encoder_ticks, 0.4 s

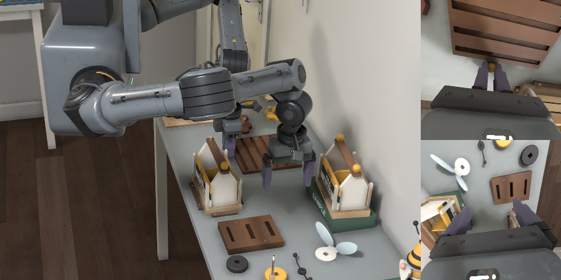R joints 122 35 -122 104 -72 22 51, 491 -212 172, 0 0 -100, -97 -26 0, 94. L joints 104 33 -122 125 -63 -4 13, 356 154 21, 0 0 -100, 26 -97 0, 17. Torso joints 522. Base. Camera 309 -1598 1165, 0 85 -53, 100 2 2
3433,2445,663,3234,1231,2298,2623,94,3226,2419,654,3475,1332,1997,2199,17,522,0,0,2048

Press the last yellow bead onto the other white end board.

3431,2446,662,3234,1233,2296,2623,94,3334,2444,715,3531,1278,2116,2242,0,523,0,0,2048
